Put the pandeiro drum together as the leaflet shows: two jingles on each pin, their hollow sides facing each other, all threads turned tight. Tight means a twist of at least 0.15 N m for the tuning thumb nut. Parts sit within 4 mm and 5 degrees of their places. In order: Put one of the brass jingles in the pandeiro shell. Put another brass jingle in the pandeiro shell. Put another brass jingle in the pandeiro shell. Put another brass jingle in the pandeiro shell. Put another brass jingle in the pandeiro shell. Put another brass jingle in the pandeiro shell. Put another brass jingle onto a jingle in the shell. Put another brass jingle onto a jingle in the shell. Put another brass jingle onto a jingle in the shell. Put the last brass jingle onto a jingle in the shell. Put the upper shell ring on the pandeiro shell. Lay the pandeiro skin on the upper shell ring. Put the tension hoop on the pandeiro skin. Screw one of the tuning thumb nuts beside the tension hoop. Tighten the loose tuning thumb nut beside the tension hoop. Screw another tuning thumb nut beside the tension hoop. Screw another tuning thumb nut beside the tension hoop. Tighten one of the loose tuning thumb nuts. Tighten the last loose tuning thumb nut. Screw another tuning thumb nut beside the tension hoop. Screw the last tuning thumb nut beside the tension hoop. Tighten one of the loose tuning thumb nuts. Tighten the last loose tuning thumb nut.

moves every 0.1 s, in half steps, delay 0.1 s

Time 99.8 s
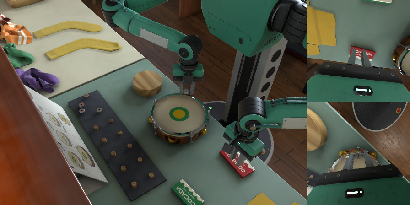C545 R527707467500600500600500506031e457646527 L561701381500600500443500582018e652627372

R502498502500382500500
R500498502500382500500
R500498502500382500500
R500498502498382500500
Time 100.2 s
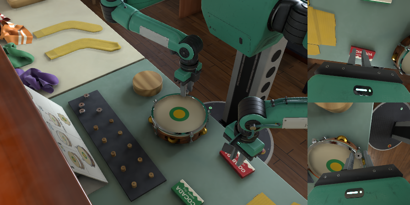C545 R527706467499600500551500586031e457640526 L561701381500600500443500582018e652627372

R500498504498382500500
R500498502500382500500e499470494
R500498502500384500500
R500498502500384500500
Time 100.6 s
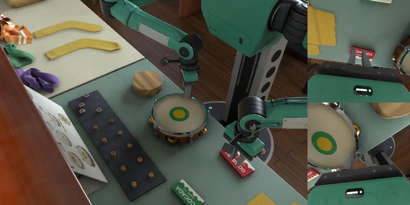C545 R527706467500600500466500594031e456634525 L561701381500600500443500582018e652627372

R502498504500382500500
R500498504500384500500
R500498502500384500500
R500498502498390500483
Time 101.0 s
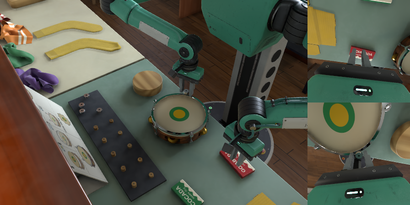C545 R527706468500600500411500545031e457631524 L561701381500600500442500582018e652627372

R500498502498430500500
R500498504500474500500
hold
R500498502500508500500
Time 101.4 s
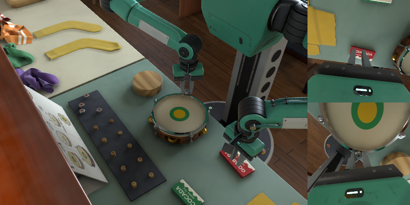C545 R527706467500600500400500494021e457629524 L561701381500600500443500582018e652627372

R500498502500548500500e500502500
R500498502500592500490
R500498502500614500500
R500498502500618500500
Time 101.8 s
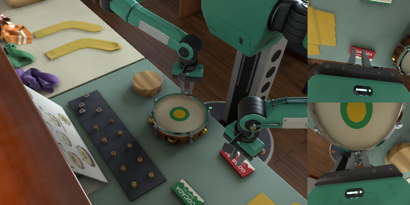C545 R527706467500600500404500528021e457630524 L561701381500600500443500582018e652627372

R500498502500618500500
R500498502500618500500
R500498502500618498500
R500498502500616498500e500518504
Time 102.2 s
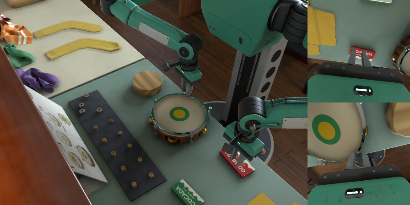C545 R527706467499600500460500592021e456635525 L561701381500600500443500582018e652627372

R500498502500616500500
R500498502500618500500
R500498502500618500500
R500498502500616498500
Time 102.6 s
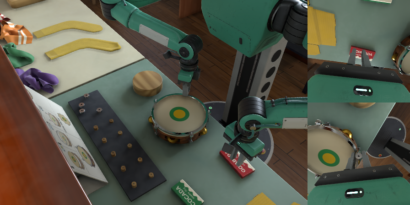C545 R527706467499600500554501584021e456641526 L561701381500600500443500582018e652627372

R500498502500616498500
R500498502500618500500
R500500502502618500500
R502500502502618498500
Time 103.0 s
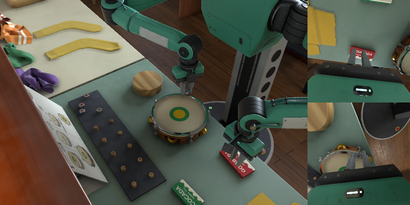C545 R527706467499600500599501513021e457647528 L561701381500600500443500582018e652627372

R500500502500616500500
R500500502500618500500
R500500504500618500500e505528507
R500500502500616500500
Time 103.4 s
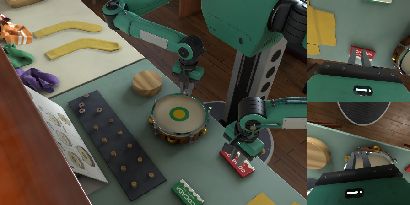C545 R527706467500600500574500432021e458654529 L561701381500600500442500582018e652627372

R500500502500618500500
R502500502500618498500
R502500502500618498500
R502500502500610498500
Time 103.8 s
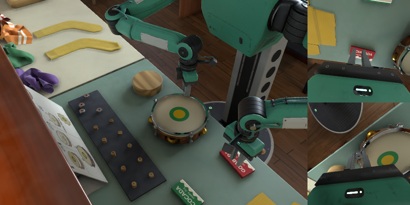C545 R527706467500600500506500400021e460659530 L561701381500600500442500582018e652627372

R500500502500568500500
R502500502500526500500
hold
hold
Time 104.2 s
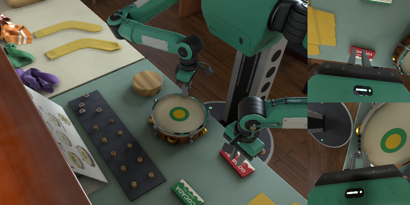C545 R527706467500600500455500411021e461665531 L561701381500600500443500582018e652627372

R500500502500500500510
hold
hold
R502498504
